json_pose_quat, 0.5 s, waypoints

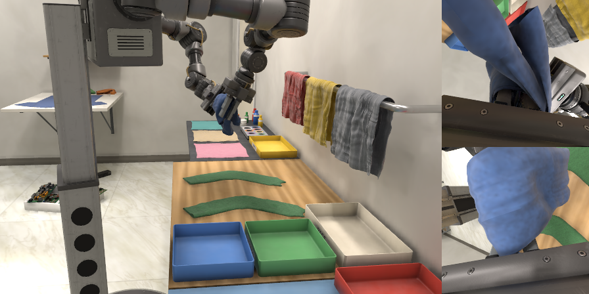R 380 -51 288, -41 17 -90, 91 3 -41, 19. L 387 -22 306, -4 -98 -18, 59 -17 79, 12. Base. Camera -136 -1211 537, 38 88 -28, 92 -39 1
{"right": {"position": [0.380, -0.051, 0.288], "rotation": [0.210, -0.690, -0.687, 0.085], "gripper": 0.019}, "left": {"position": [0.387, -0.022, 0.306], "rotation": [0.604, 0.735, 0.224, -0.213], "gripper": 0.012}, "base": [0.000, 0.000, 0.000]}

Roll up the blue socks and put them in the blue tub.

{"right": {"position": [0.379, -0.061, 0.286], "rotation": [0.215, -0.692, -0.684, 0.081], "gripper": 0.015}, "left": {"position": [0.386, -0.023, 0.307], "rotation": [0.604, 0.736, 0.218, -0.213]}, "base": [0.000, 0.000, -0.001]}
